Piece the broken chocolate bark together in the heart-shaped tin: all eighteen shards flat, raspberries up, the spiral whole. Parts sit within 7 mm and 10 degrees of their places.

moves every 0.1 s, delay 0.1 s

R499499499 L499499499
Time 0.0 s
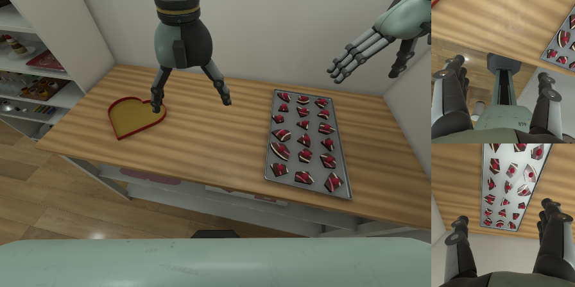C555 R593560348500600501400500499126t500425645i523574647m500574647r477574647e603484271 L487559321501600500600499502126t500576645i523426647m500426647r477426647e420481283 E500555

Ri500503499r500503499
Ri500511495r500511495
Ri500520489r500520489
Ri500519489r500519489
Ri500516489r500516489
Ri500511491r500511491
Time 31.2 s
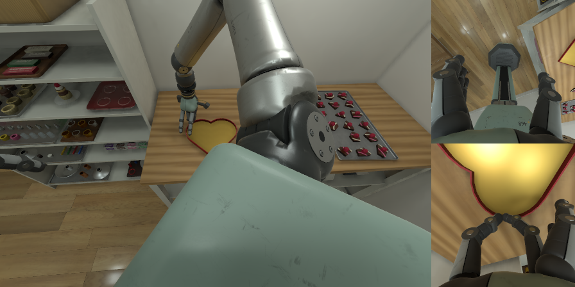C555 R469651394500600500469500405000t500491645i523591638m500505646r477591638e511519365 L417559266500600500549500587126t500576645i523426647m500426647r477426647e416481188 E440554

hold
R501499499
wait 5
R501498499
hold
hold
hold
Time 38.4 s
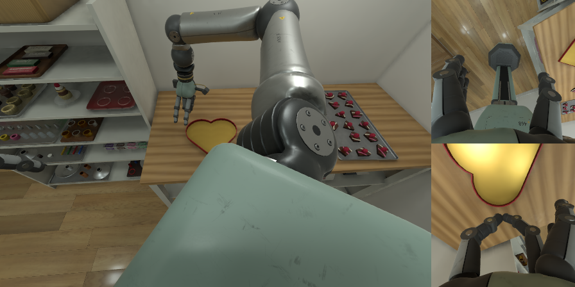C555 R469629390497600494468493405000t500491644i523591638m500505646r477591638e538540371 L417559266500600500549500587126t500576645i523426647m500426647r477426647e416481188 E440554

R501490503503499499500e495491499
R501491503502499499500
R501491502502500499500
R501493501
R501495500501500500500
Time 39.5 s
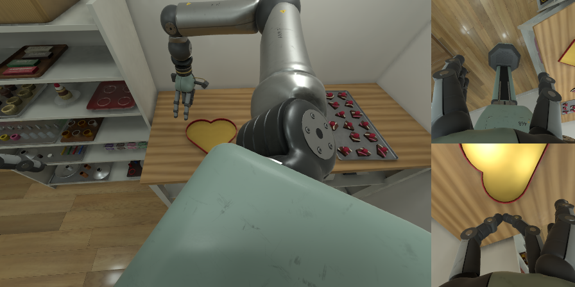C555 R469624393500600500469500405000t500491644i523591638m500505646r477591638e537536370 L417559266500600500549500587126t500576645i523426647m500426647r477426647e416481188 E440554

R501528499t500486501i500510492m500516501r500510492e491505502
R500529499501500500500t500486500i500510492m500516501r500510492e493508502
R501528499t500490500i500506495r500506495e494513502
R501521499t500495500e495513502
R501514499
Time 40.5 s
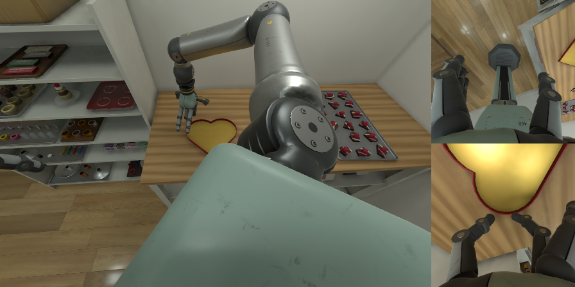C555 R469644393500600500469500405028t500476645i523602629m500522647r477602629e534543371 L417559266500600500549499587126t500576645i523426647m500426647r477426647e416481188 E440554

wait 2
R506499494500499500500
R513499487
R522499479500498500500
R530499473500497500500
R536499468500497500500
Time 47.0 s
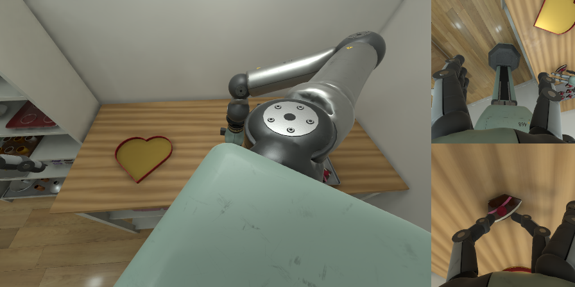C555 R518654352500600500482500402028t500476645i523602629m500522647r477602629e583550350 L416560266500600500549499587126t500576645i523426647m500426647r477426647e415481188 E440554

R501505502500497500500
R501504501
R501504500
R501505499t500501500m500498500
R500504499501499500500t500503500i500499501m500495499r500499501
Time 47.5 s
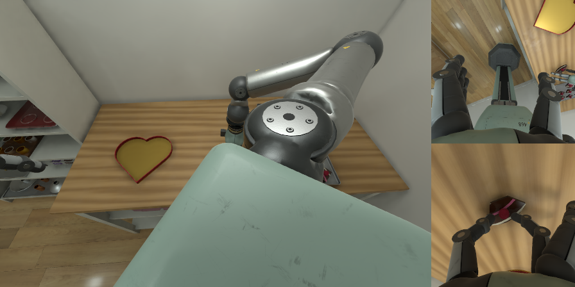C555 R518657353500600500486500401028t500476645i523602629m500522647r477602629e583550351 L416560266500600500549500587126t500576645i523426647m500426647r477426647e415481188 E440554

R500503499t500501500i500501500m500499500r500501500
R500503498
hold
R500501499
R501501499
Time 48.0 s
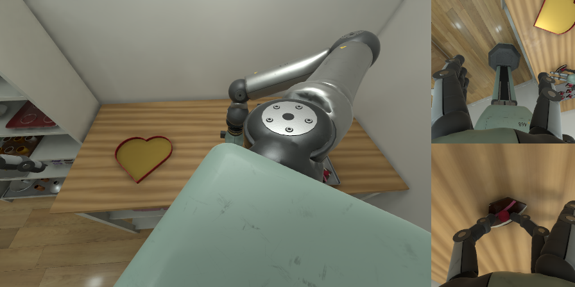C555 R518659353500600500487500401025t500478645i523602630m500520647r477602630e582551351 L416560266500600500549500587126t500576645i523426647m500426647r477426647e415481188 E440554

R501501499
R500501499
hold
R500499499
hold
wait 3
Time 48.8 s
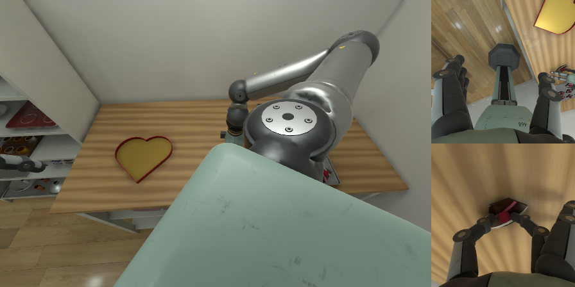C555 R518660353500600500486500401025t500478645i523601630m500520647r477601630e581551352 L416560266500600500549500587126t500576645i523426647m500426647r477426647e415481188 E440554

hold
R501499498t500502500m500497500
R501499498499501501500t500504500m500495500
Rt500504500m500495500
Rt500504500m500499500
Rt500504500m500501500
Rt500504500
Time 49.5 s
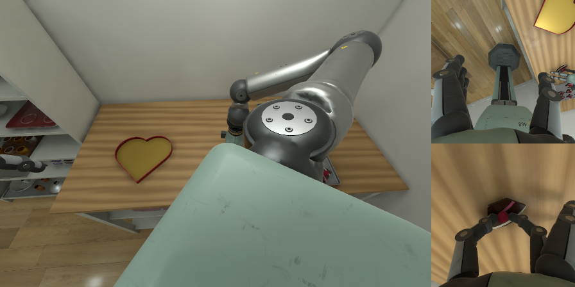C555 R518660353499600500486499401017t500482645i523601630m500517647r477601630e582550351 L416560266500600500549499587126t500576645i523426647m500426647r477426647e415481188 E440554

Rt500502499i500501499m500494498r500501499
Rt500502499i500498502m500491497r500498502
Ri500496504r500496504
R501499499t500503499i500495504m500493498r500495504
Ri500496503r500496503
Ri500496503r500496503
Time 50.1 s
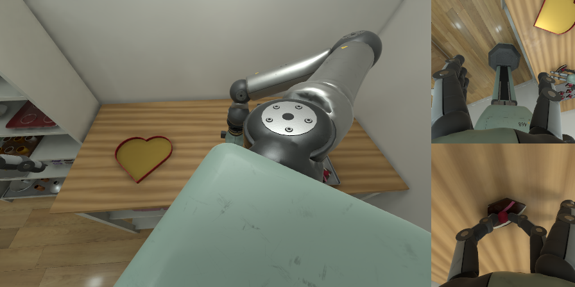C555 R518660353499600499486499401015t500483645i523596635m500516646r477596635e582550351 L416560266500600500549499587126t500576645i523426647m500426647r477426647e415481188 E440554

Ri500496503r500496503
hold
R500497499
R500495499
R500490499
R499484499
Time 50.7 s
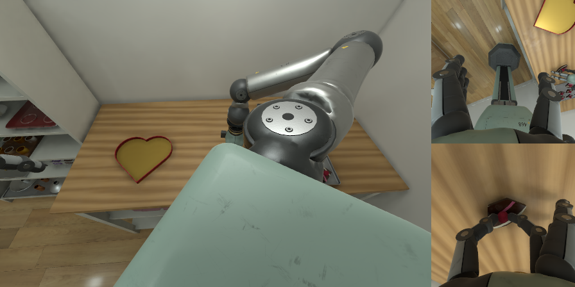C555 R518659353500600499486499401015t500483645i523592638m500515646r477592638e582550351 L416560266500600500549500587126t500576645i523426647m500426647r477426647e415481188 E440554

R492475500501502500500
R480470501500505500500
R461476503500508499500
R445487504500512499500
R436494505501514499500
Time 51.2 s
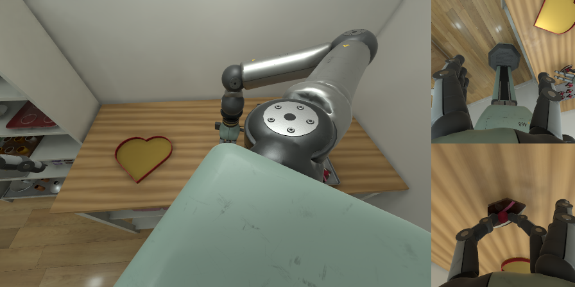C555 R512648354499600500481499402015t500483645i523592638m500515646r477592638e577551355 L416560266500600501549499587126t500576645i523426647m500426647r477426647e415481189 E440554

R436498505501514499500
R436498504501514500500
R435498504501514500500e433504519
R437498504500514500500e432493513 Le498500502
R434498504500515500500e430484508
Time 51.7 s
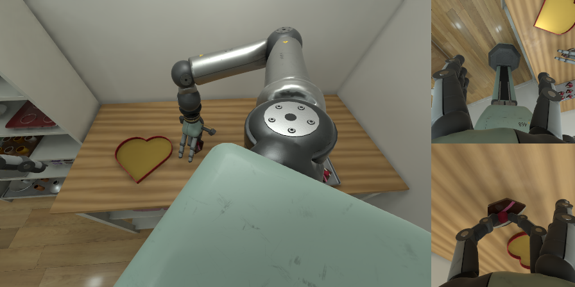C555 R474646356500600500454500411015t500483645i523592638m500515646r477592638e542555370 L417560266500600500549500587126t500576645i523426647m500426647r477426647e415481188 E440554

R435498505501515500500e431478500
R436498505501514501500e434483494
R435497506501514501500e437490490
R436498505501514500500e437492485
R435498504501514500500e435494478
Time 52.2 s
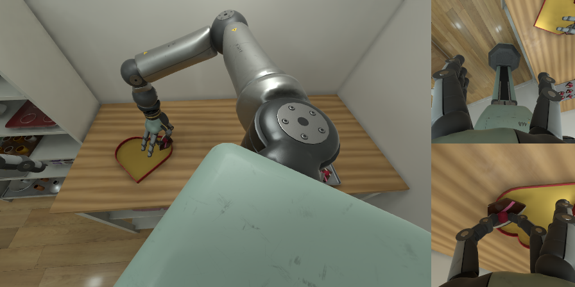C555 R438646359500600499431499427015t500483645i523592638m500515646r477592638e506547370 L417560266500600500549500587126t500576645i523426647m500426647r477426647e416481188 E440554

R436498504501514501500e438501473
R438497504501514501500t500504499i500499501m500495499r500499501
R441499504501513501500
R450503503501511501500i500500499r500500499
R460506503501508501500t500505498i500502499m500494498r500502499
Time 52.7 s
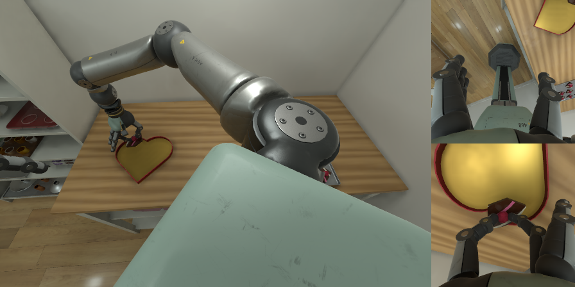C555 R403647361500600499415500448015t500483645i523592638m500516647r477592638e472548354 L417561266500600500549500587126t500576645i523426647m500426647r477426647e415481188 E440554

R474510502501505501500
R486512501501504501500
R495510500
R500506500
R502502500
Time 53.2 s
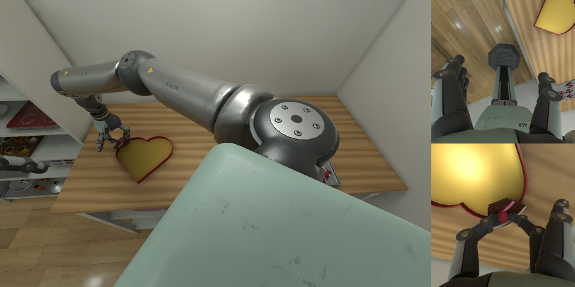C555 R390652362500600499410500456015t500483644i523591638m500516647r477591639e457556339 L417561266500600501549499587126t500576645i523426647m500426647r477426647e416481188 E440554

hold
hold
hold
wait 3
R503499499
hold
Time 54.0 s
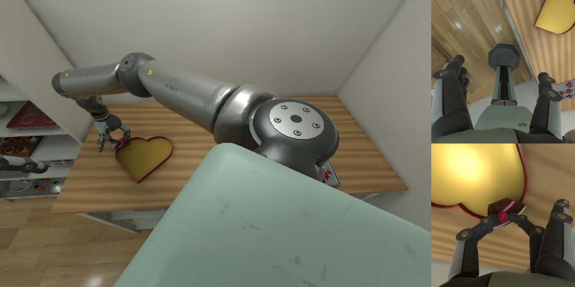C555 R390653363500600500410500456015t500483644i523591638m500516647r477591638e457557339 L417561266500600501549499587126t500576645i523426647m500426647r477426647e416481188 E440554

R503499499
hold
hold
R504499495
R506499493
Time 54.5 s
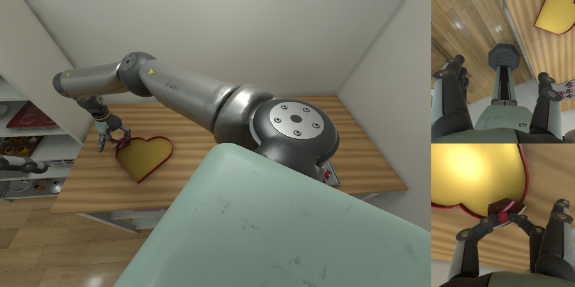C555 R390653363500600500410499456015t500483644i523591638m500516647r477591638e458557339 L417561266500600501549499587126t500576645i523426647m500426647r477426647e416481188 E440554

R506500495
R504501497
hold
hold
hold
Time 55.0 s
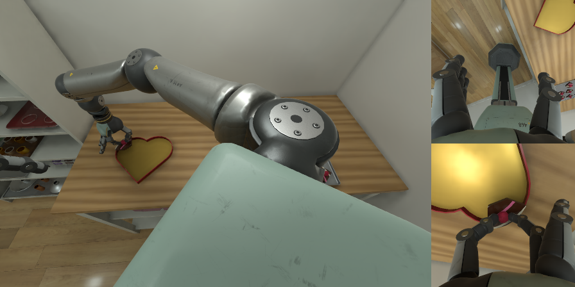C555 R392654361499600500410499456015t500483644i523591638m500516647r477591638e460556342 L417561266500600501549499587126t500576645i523426647m500426647r477426647e415481188 E440554

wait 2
R502500498
R502502497500501500500
R502504497500501501500
R501504498
R502504499
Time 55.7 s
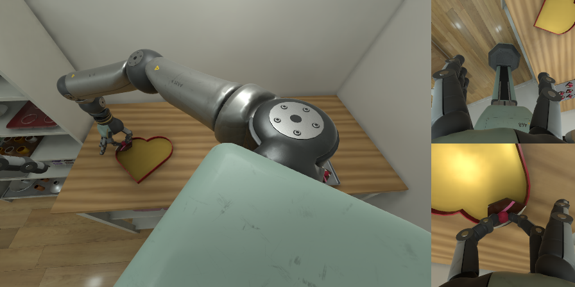C555 R392656360499600500410499457015t500483644i523591638m500516647r477591638e460557343 L417561266500600501549499587126t500576645i523426647m500426647r477426647e416481188 E440554

R501504498
R501504499
R500504499
R500503500
R500503500
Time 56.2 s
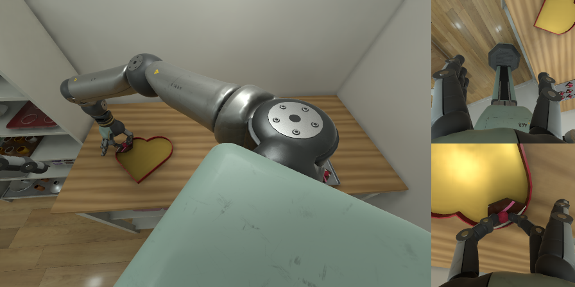C555 R392658360499600499410499457015t500484644i523591638m500516647r477591638e460559342 L417561266500600501549499587126t500576645i523426647m500426647r477426647e416481188 E440554

R500503500t500502499i500501499m500496498r500501499
Rt500501500i500501500m500499500r500501500
R501500499t500499500m500501500
Ri500501499r500501499
Rt500499500m500501500
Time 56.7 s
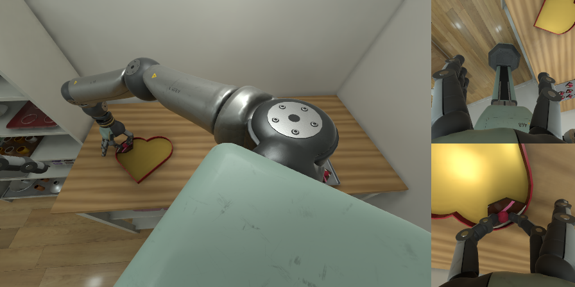C555 R391660361499600500410499457016t500483645i523591639m500517647r477591639e459560340 L417561266500600501549499587126t500576645i523426647m500426647r477426647e416481188 E440554

Rt500499500i500498501m500502500r500498501
Rt500498500i500498502r500498502
Ri500498502r500498502
Ri500500501m500501500r500500501
R502496498i500507495r500507495
R502489498i500510492r500510492
R506481500t500498500i500510492m500502499r500510492
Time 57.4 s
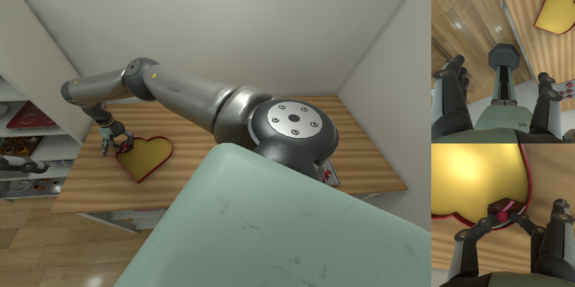C555 R391660361499600500410499457021t500480645i523591639m500519647r477591639e459560340 L417561266500600501549499587126t500576645i523426647m500426647r477426647e416481188 E440554

R515475502t500496500i500504496m500503499r500504496
R529475505500499500500i500506494r500506494
R546483509499498499500t500498500i500504497m500502500r500506494e542483538
R558492511r500507493e551487538 Le502502502
R563498511499498499500i500504496
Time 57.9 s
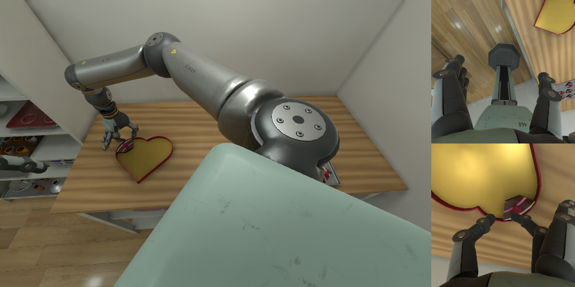C555 R402648364499600500410499456027t500477645i523598633m500522646r477597634e473550355 L417560266500600501549499587126t500576645i523426647m500426647r477426647e416481188 E440554

R563499512i500503497r500504496
R562501511500498500500r500504496
R563499512500498500500
R563499511499498499500r500504496
R563500511499498499500e556500508
